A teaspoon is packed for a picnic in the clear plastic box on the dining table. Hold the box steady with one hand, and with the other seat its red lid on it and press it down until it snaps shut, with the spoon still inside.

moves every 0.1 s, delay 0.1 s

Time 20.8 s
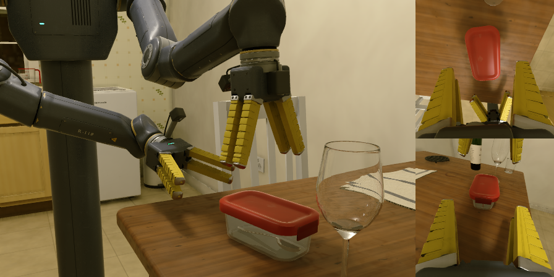C511 R500559438565525429426500433109e386512455 L523542413505600493423500436110e477502488

hold
hold
hold
hold
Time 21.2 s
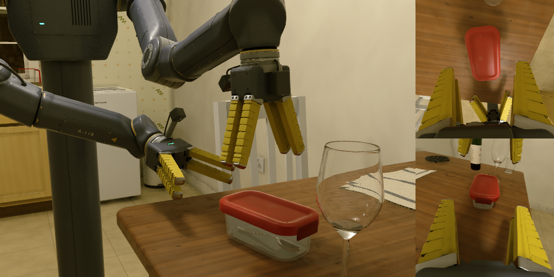C511 R500559438565525429426500433109e386512455 L523542413505600493423500436110e477502488

done
